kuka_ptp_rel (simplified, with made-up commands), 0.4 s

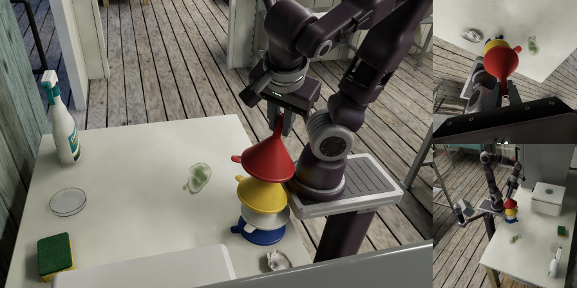R joints 17 -17 42 126 -2 87 160, 220 -4 294, -22 -34 -91, 68 -72 10, 17. Camera 487 527 692, -20 -77 -61, -97 23 3

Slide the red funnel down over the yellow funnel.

PTP_REL {A1 -0.31, A2 0.04, A3 1.73, A4 5.65, A5 0.92, A6 -6.41, A7 1.97}
GRIP(14.0)
